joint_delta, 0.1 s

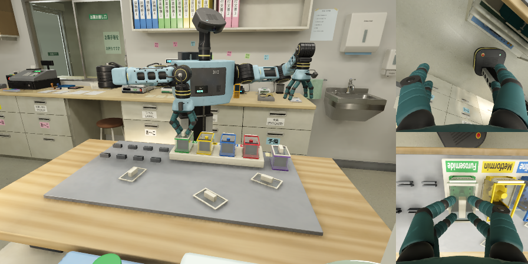R joints 98 64 -91 128 97 -92 3, 374 -204 978, 1 1 -100, 48 88 1, 19, tips 18 -18 131, 19 18 131, -19 18 131, -19 -18 130. L joints 116 102 -88 125 -78 116 -65, 301 420 1065, 0 0 -100, 0 -100 0, 112, tips 19 66 131, 19 -66 131, -19 -66 131, -19 66 131. Torso joints 672. Base. Camera 1217 -438 1281, -89 31 -34, 33 94 0

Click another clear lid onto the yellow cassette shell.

R508500508495512489497501t500499500i500501500m500500500r500499501 L500500500500500500500500 B500500500
